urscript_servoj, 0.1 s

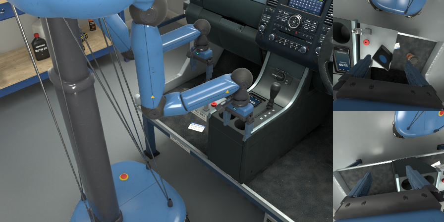R joints 37 -7 120 0 -113 -37, 318 -395 139, 0 0 -100, 0 100 0, 94. L joints -28 21 85 0 -106 28, 502 -10 139, 0 0 -100, 0 100 0, 94. Torso joints 652. Base. Camera -523 -1055 1051, 48 62 -61, 77 -64 -5
servoj([0.6447, -0.1252, 2.0983, -0.0002, -1.9725, -0.6449]) # right
rq_move(0) # right
servoj([-0.4910, 0.3635, 1.4866, 0.0000, -1.8503, 0.4909]) # left
rq_move(0) # left
set_torso([0.652])
set_base([0.000, 0.000, 0.0000])

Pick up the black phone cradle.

servoj([0.6449, -0.1257, 2.0968, -0.0001, -1.9712, -0.6449]) # right
servoj([-0.4910, 0.3657, 1.4804, -0.0001, -1.8463, 0.4779]) # left
set_base([0.000, 0.000, 0.0001])
